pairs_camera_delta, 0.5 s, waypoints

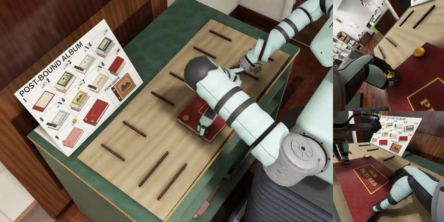R 223 -71 1463, -13 92 38, -95 -22 21, 54, tips 13 -9 103, 13 79 106, 6 36 62. L 138 68 1373, 4 58 81, 60 -67 44, 15, tips 16 -26 104, 20 -54 105, 5 -54 105. Base. Camera 1226, -6 -56 -82

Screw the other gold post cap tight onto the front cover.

R: position x=+1 y=+2 z=+2 rotation rx=+0.0 ry=+0.4 rz=-0.3 grip=-4 thumb thumb_x=-2 thumb_y=+3 thumb_z=+1 index index_x=-1 index_y=-2 index_z=+0 middle middle_x=+0 middle_y=+0 middle_z=+0 | L: position x=-1 y=-1 z=-3 rotation rx=+0.0 ry=+0.2 rz=+0.3 grip=-15 thumb thumb_x=-8 thumb_y=-21 thumb_z=-9 index index_x=-1 index_y=+12 index_z=-4 middle middle_x=+0 middle_y=+9 middle_z=-4 | base forward=+0 left=+0 turn_left=+0.0
